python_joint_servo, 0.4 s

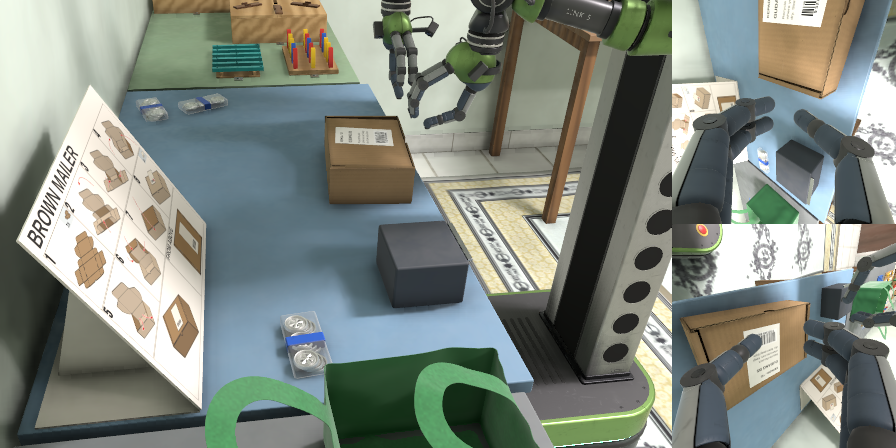R joints -12 -7 108 4 -100 -78, 415 -45 971, -1 69 -72, -1 72 69, 42, tips 0 -32 146, 12 28 146, -12 27 146. L joints -20 -19 121 0 -102 16, 416 125 979, 64 -5 -77, -76 6 -64, 19, tips 0 19 145, 12 -18 146, -12 -18 147. Torso joints 784. Base. Camera 722 1138 1416, -13 -83 -54, -99 14 2
right.servo_j([-0.216, -0.113, 1.882, 0.066, -1.747, -1.357])
right.gripper.move(0.042)
right.move_thumb(0.000, -0.032, 0.146)
right.move_index(0.012, 0.028, 0.146)
right.move_middle(-0.012, 0.027, 0.146)
left.servo_j([-0.352, -0.328, 2.108, -0.001, -1.776, 0.272])
left.gripper.move(0.019)
left.move_thumb(0.000, 0.019, 0.145)
left.move_index(0.012, -0.018, 0.146)
left.move_middle(-0.012, -0.018, 0.147)
torso.move(0.784)
base.move(0.000, 0.000, 0.000)

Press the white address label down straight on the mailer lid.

right.servo_j([-0.122, -0.169, 2.031, 0.071, -1.850, -1.446])
right.gripper.move(0.041)
right.move_thumb(0.000, -0.029, 0.146)
right.move_middle(-0.012, 0.028, 0.146)
left.servo_j([-0.352, -0.327, 2.106, -0.002, -1.776, 0.272])
left.gripper.move(0.020)
left.move_thumb(0.000, 0.019, 0.146)
